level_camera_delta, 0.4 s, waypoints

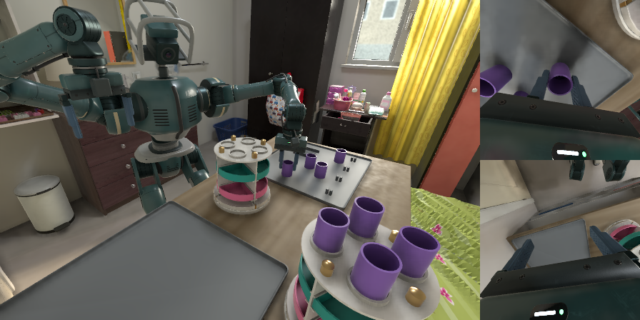R -325 173 506, 0 100 0, 64 0 77, 110. L 191 398 729, 0 100 0, -94 0 33, 41. Base. Camera 1240, 1 46 89, 100 -2 0

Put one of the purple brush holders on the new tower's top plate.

R500500500 L499479499500500500494 B500500500
